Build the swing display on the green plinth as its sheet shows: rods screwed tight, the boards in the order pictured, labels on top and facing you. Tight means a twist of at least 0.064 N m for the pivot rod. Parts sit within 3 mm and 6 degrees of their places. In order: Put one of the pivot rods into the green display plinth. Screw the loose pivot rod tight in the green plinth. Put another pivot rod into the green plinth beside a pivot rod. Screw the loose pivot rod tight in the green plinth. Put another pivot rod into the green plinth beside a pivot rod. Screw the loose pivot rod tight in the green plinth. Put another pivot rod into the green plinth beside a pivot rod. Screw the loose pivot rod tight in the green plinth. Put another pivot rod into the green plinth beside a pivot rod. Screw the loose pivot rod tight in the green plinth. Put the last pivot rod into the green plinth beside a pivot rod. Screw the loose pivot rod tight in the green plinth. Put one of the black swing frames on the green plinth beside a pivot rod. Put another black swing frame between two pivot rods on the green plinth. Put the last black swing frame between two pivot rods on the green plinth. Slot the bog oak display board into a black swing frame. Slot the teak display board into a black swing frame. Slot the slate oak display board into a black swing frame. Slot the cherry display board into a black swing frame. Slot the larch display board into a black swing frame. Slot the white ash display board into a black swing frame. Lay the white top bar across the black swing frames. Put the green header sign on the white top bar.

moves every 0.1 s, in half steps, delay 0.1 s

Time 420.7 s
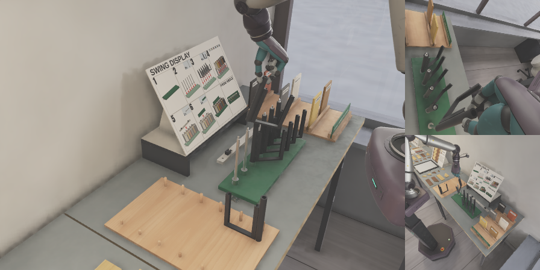C532 R547611500480598497596520519003t516534624i516560625m507545562r490543556l478542551e584514436

hold
hold
R502498499
hold
hold
hold
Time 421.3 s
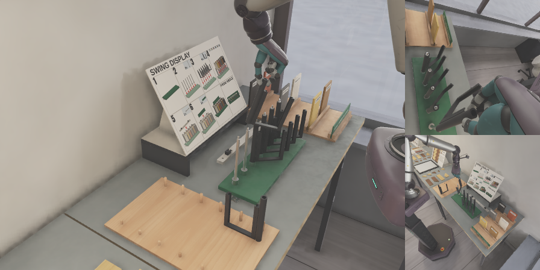C532 R547612500480598497596520519003t516534624i516560625m507545562r490543556l478542551e584514436

R503500497
hold
hold
hold
hold
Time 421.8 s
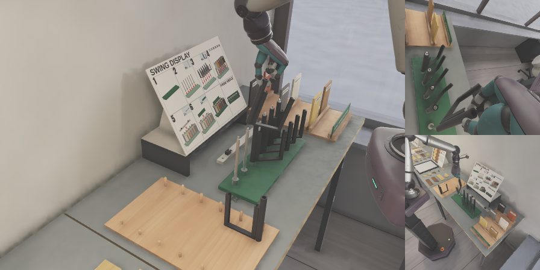C532 R547612500480598497596520519003t516534624i516560625m507545562r490543556l478542551e584514436

R501500498
R501500496
R502502494
R502502494
R502502494
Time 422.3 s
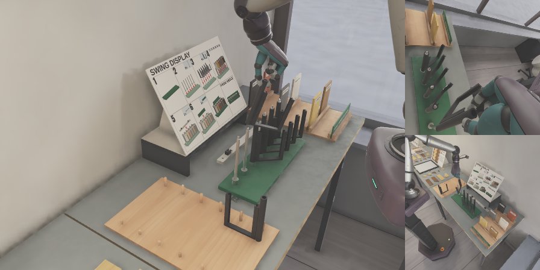C532 R547612499480598497596520519003t516534624i516560625m507545562r490543556l478542551e584514436

R502502494t502514495
R504502495
R504502495
R504502495
hold
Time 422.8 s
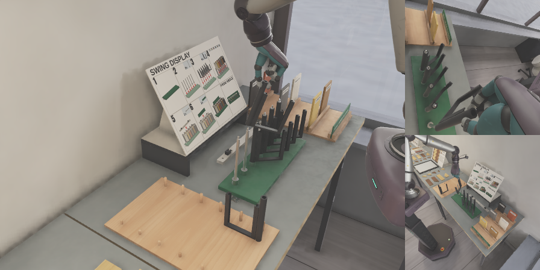C532 R547613498480598497596520519003t517534624i516560625m507545562r490543556l478542551e584514435

R502500499
hold
hold
hold
hold
R505502497
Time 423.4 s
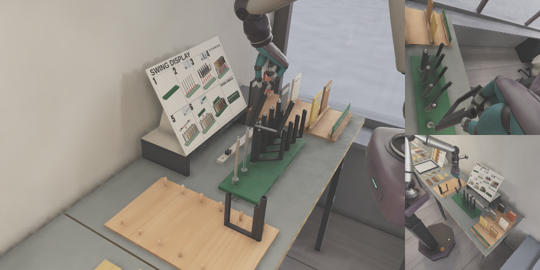C532 R547613498480598497596520519003t517534624i516560625m507545562r490543556l478542551e584514435

R506504495
R506508495
R503510497
R502512499
R504512499
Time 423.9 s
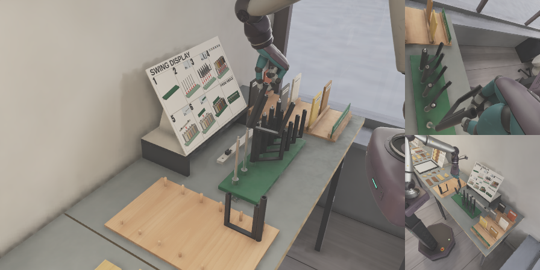C532 R547615498480598497596520519003t517534624i516560625m507545562r490543556l478542551e584514435

R506512500
R506512500
R506512500
R504510499t499514495
hold
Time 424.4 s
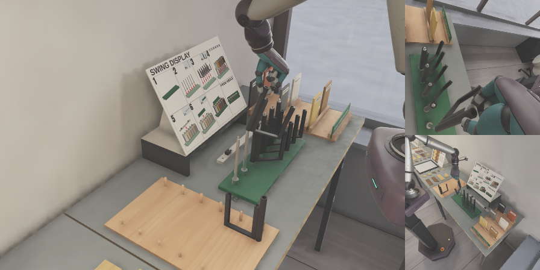C532 R548618498480598497596520519003t517534624i516560625m507545562r490543556l478542551e583515436

R502504501
hold
R502500501
hold
hold
R490496497500500492500
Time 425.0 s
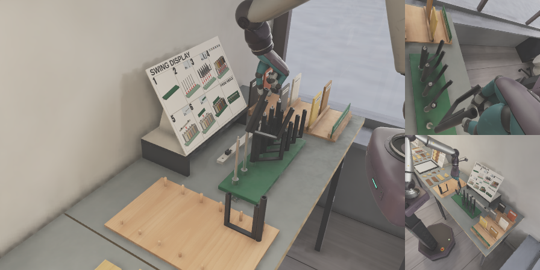C532 R548618498480598497596520519003t516534624i516560625m507545562r490543556l478542551e583515436

R476496495503500482500
R459498492504500472500
R448506491506500464500
R452520492506500466500
R462536493504498472500e432556511
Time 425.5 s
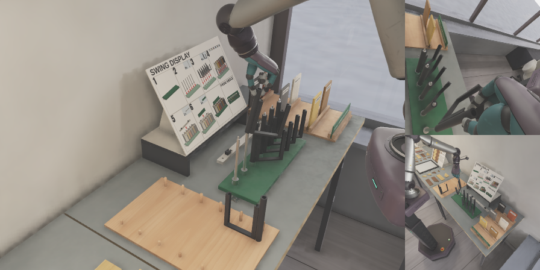C532 R541619497498600500598502519003t516534624i516560625m507545562r490543556l478542551e571523436

R480550498501490484500
R491562503497480491500
R498580508495472496500
R498598506495470496500
R499612504496478499500
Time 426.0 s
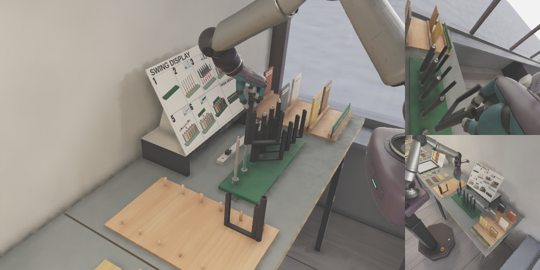C532 R538633497507600499595494532003t516534624i516560625m507545562r490543556l478542551e562531439

R499612502
R502596501
R504574499
R502550499
R502534499
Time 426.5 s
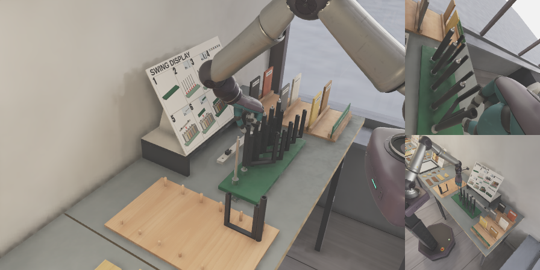C532 R538652497507600499593494537003t516534624i516560625m507545562r490543556l478542551e555540441

R502520499
hold
hold
hold
Rt500511496i501489496
Rt500504499i500496499
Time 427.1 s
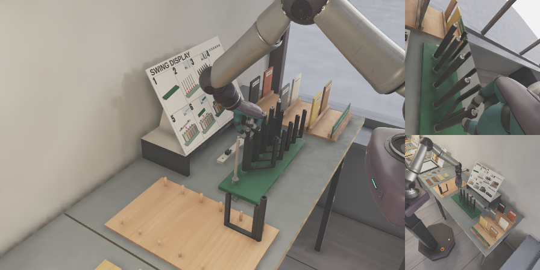C532 R538654497507600499593494537003t516534624i516560625m507545562r490543556l478542551e554542441

Rt500499500i500501500
Rt500497500i501503500
Rt500495500i501505500
R502500501i500504500
Rt500496500m500499502r500499501l500499501
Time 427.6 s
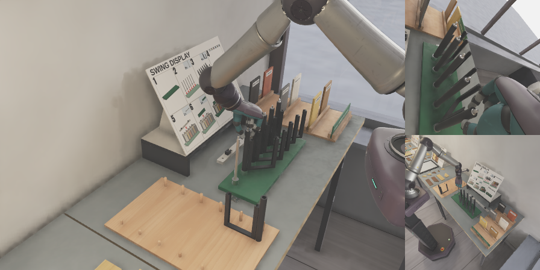C532 R538654497507600499593494537011t516529624i517566625m507545562r490543556l478542551e554542441

Rt499497500i499501500m500499506r500499502l500500503
Ri499501500m500498507r500498506l500499504
Rm500499507r500499504l501498506
Rm499500506r500499506
Rm499501504r500499505l501500502
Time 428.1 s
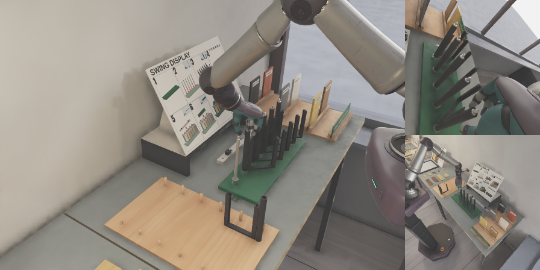C532 R538654497507600499593494537013t516526624i515567625m507543572r490541562l478540557e554542441

Rr500499503l500500502
Rr500500502
Ri499500500m500500501r500500501
R502492501l501499501
R502480501
R503458497e519474499
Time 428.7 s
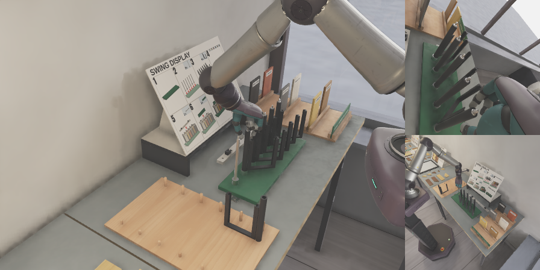C532 R538653497507600499593494537014t516526624i515568625m506543574r490540566l479539560e554541441

R503430489
R505416464t499498500i500502500
R506416431498496499500
R513432414496480501500
R525450418489450503500
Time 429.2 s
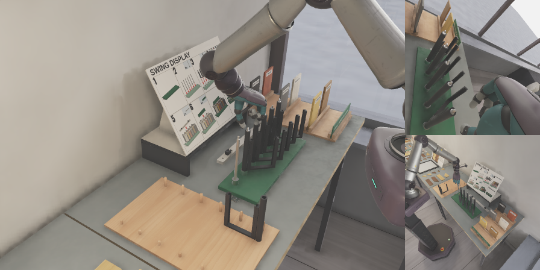C532 R538639489507600498592494539017t515525624i515569625m506543574r490540566l479539560e562530435

R538464434479426506500
R553468449467414507500
R561468456459412504500
R565468457454412499500
R564470452454412493500
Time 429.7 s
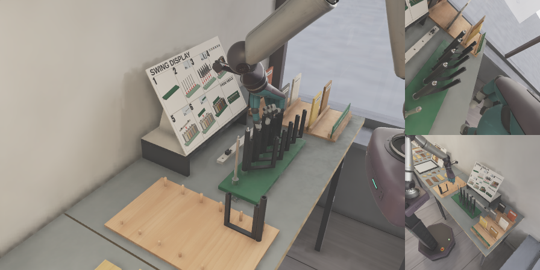C532 R548632476509598480557511582017t515525624i515570625m506543574r490540566l479539560e583514430

R558474444458410487500
R547480435468408488500
R529490423481404492500
R506500416499404504500
R480514413514406517500
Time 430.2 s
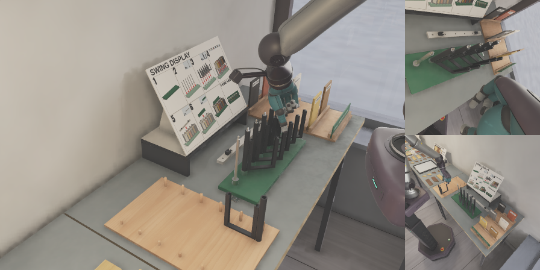C532 R557628462532591475497528596017t515525624i515570625m506543574r490540566l479539560e600507427

R462522418520416531500
R451528425519426541500
R450530435516436544500
R458526446511444541500
R466524454505450533500
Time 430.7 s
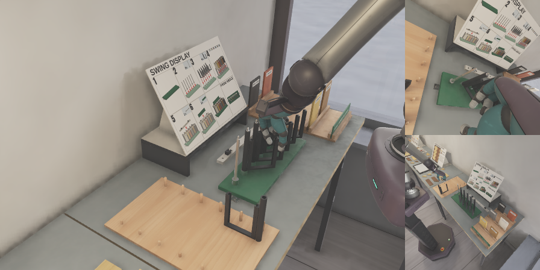C532 R547634449514599502444507582017t515525624i515570625m506543574r490540566l479539560e605506422

R474520463502456528500
R479518467501458525500
R486522448498458520500
R493526425498458514500
R500542410498468508500
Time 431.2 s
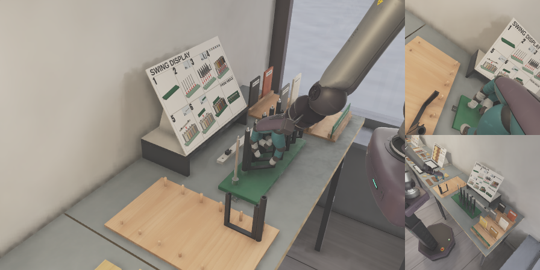C532 R542638439497600504421495561017t515525624i515570625m506543574r490540566l479539560e601507420

R501554413e418528488
R504558439
R501552467
R502534488
hold
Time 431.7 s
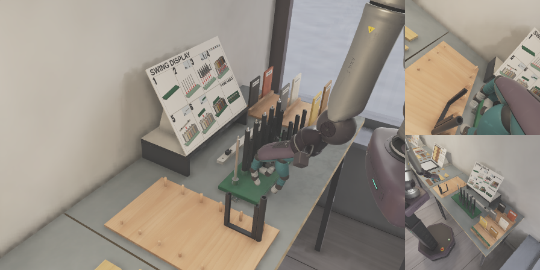C532 R542649427495600504417494555017t515525624i515570625m506543574r490540566l479539560e585513418

hold
hold
R503500503
hold
hold
hold
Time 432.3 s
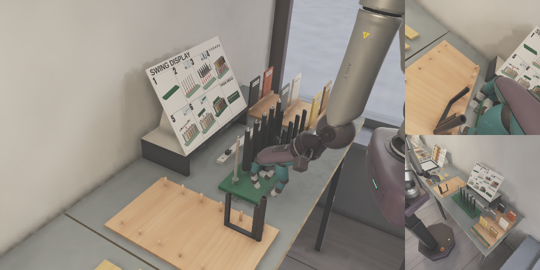C532 R542650427495600503417494555017t515525624i515570625m506543574r490540566l479539560e584513418

hold
hold
R501498502
R503498505
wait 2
R502500501
R502500501
hold
R501502502500498500500
R501512504
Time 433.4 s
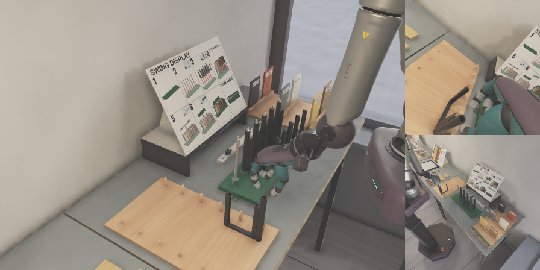C532 R542650428495600503417494555017t515525624i515570625m506543574r490540566l479539560e584513419

R501526504
R501542504500498500500e432538519
R501550502e421548533
R501546502e430546540
R502532501499500502500e450538535
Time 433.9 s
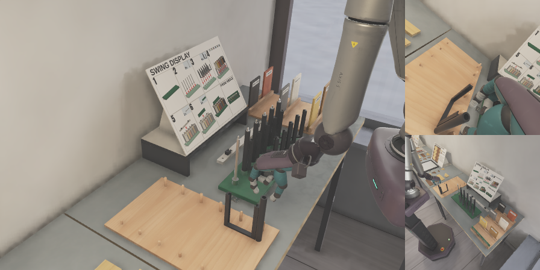C532 R541656428495600504416494554017t515525624i515570625m506543574r490540566l479539560e572520423

R502518501e472522523
Re488510511
hold
Rt500504500i500496500
hold
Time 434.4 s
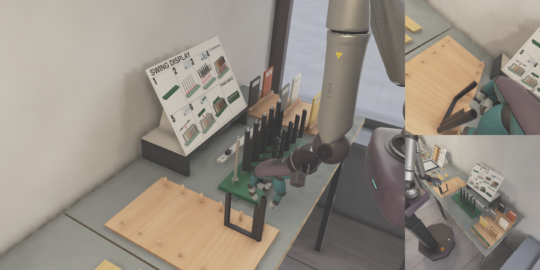C532 R541660428495600504416494554017t515525624i515569625m506543574r490540566l479539560e569523426

Ri500496500
Rt500503500i500496500
Ri500496500
Rt500503500i500496500
Rt500503500i500496500
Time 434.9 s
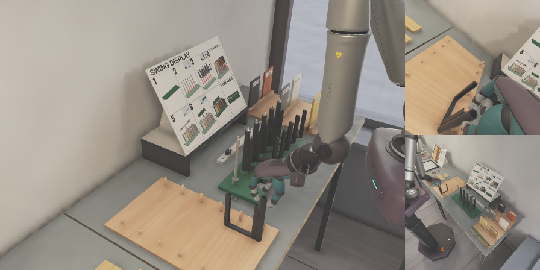C532 R541660428495600503416494554008t515530624i515563625m506543574r490540566l479539560e569523426

Ri500496500
Rt500498500
Rt501504499i501495498m500500499l500500499
Rt501511497i502489496m500500497r500500497l500500498
Rt502518494i503486494l501500497
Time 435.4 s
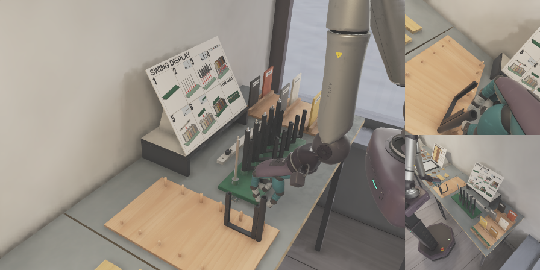C532 R541660428495600503416494554006t515531624i516559625m506543574r490540566l479539559e569523426

Rm500500497r500500497
Rt501516495i502486495m500500497r500500497l501501497
Rt501510497i501490497m500500497r500500497
Rt501505499i500495499m500500497r500500497l500500498
Rm500500497r500500497l500500498
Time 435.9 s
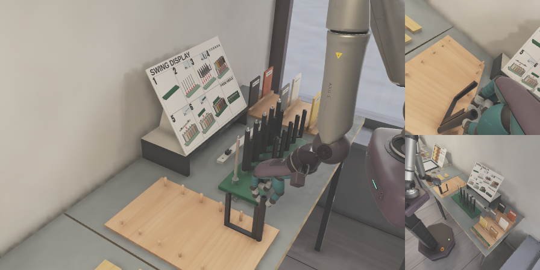C532 R541660428495600503416494554004t515533623i516559625m506544569r490540561l479540555e569523426

Ri500494498m500500497l500500498
R502498501t501507498m500500497r500501498l500501498
R504488501e512490510
R504474501m500501498l500501499e530476517
R503442505i501493498r499501499l500501499e575448514
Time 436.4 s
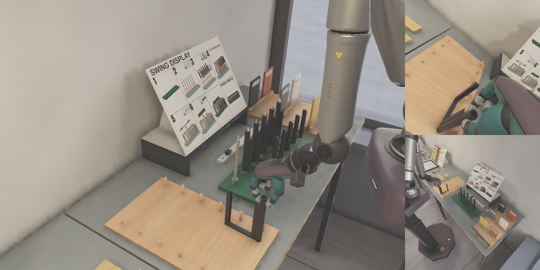C532 R541659428495600503416494554004t515532624i516560625m506544564r490541558l479540552e570522427

R502414509e625424500
R500390527e667414492
R500382548
R499398558498510499500t500508498i501491497r500501499
R495424557499524498500t501510498i502489497
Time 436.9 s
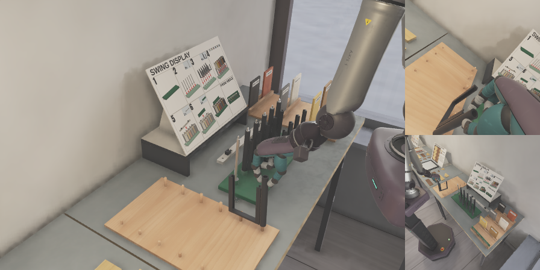C532 R541641433495600504416494554005t516533624i516560625m506545563r490542557l478541551e601507426

R491452543497536497500t501512497i502488496r500501499
R488468532497544497500t501513496i502486495m500500499
R486476527497548497500t501515495i503484494
R486478527495550496500r500501500
R484480526495550496500
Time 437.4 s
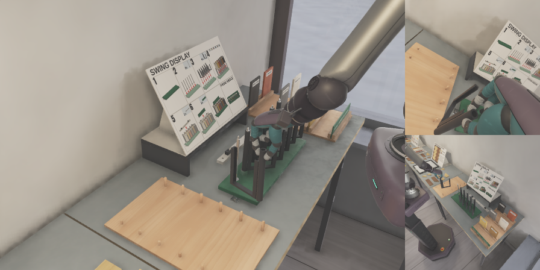C532 R539631441497600502433496574003t516533624i516559625m506545563r490542556l478541551e607506424

R482478526495550496500
R479478527495550496500
R477478529495550496500
R478478531495550496500
R478478533497548497500
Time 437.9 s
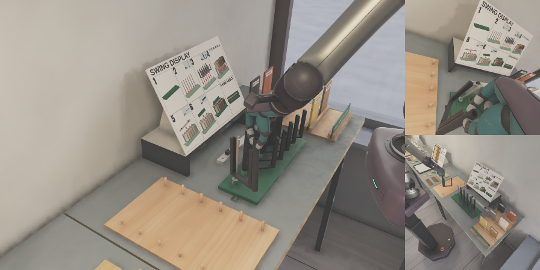C532 R535627446500600499463501593003t514534624i517559625m506545563r490543556l478541551e603507425

R480476534496548499500
R483476535496548499500t503515495
R487476536494550500500
R489478536494550500500
R493478538494550500500
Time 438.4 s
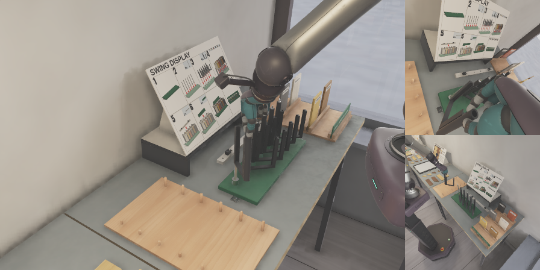C532 R531623453500600495497505600003t515534624i517559625m506545563r490543556l478541551e598508427

R497478539496550501500t504514495
R501478538496550501500
R506478537495550503500
R510480536495548503500
R514480536495548503500
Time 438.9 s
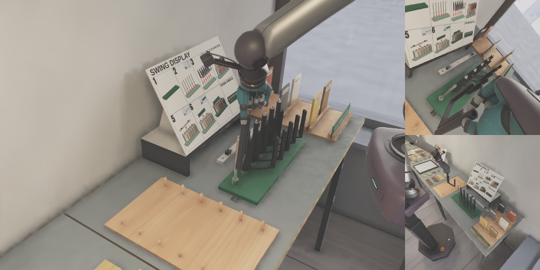C532 R530618460497600492532508594003t516534623i517559625m506545563r490543556l478541551e594509429

R517482534495548503500
R519482533495550503500
R522484532495550503500
R522484530495550503500
R524486530495548503500
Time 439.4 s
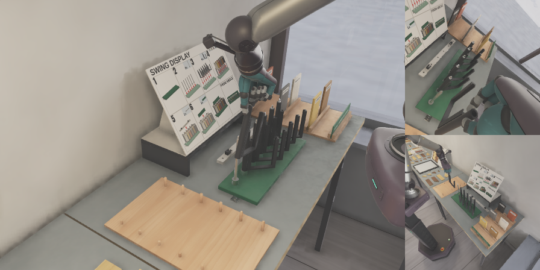C532 R533615467491599491562512577003t516534623i517559625m506545563r490543556l478541551e593510431

R522484530496548505500
R523486528496548505500
R521486527496550505500
R520488525496550505500
R515488525497550503500
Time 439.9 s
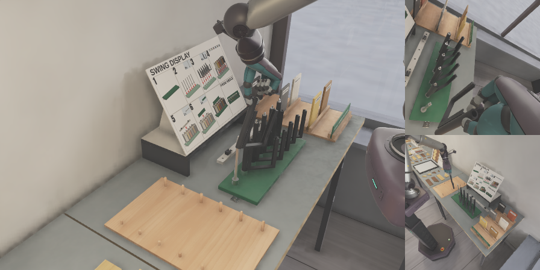C532 R537612472485599492585517551003t516534623i517559625m506545563r490543556l478541551e592510433

R513486527499550504500
R510486530498548506500
R506486550499536504500
R501486573
R499498573
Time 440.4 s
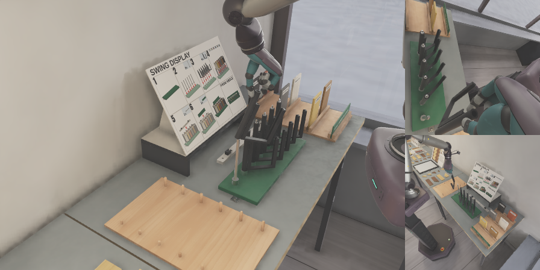C532 R539610480480598497596520521003t516534623i517559625m506545563r490543556l478541551e590512436

R498514549
R503520520
R503514505
hold
hold
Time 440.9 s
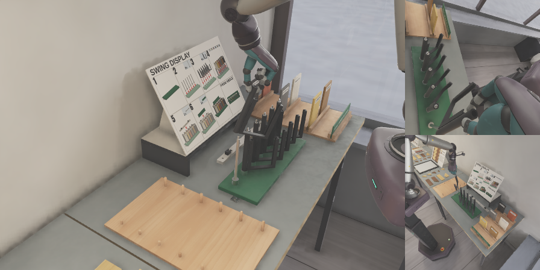C532 R538612487480598497596520520003t516534623i517559625m506545563r490543556l478541551e587514438

hold
hold
hold
R502498499
R503498497
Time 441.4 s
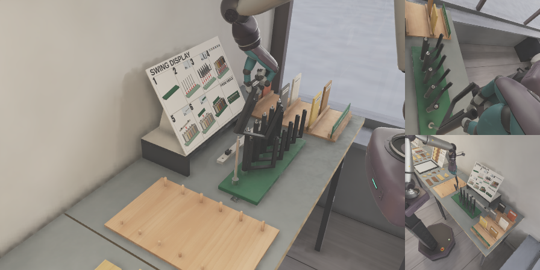C532 R538612488480598497596520520003t516534623i517559625m506545563r490543556l478541551e587514438

hold
hold
hold
R504500501
R506502500
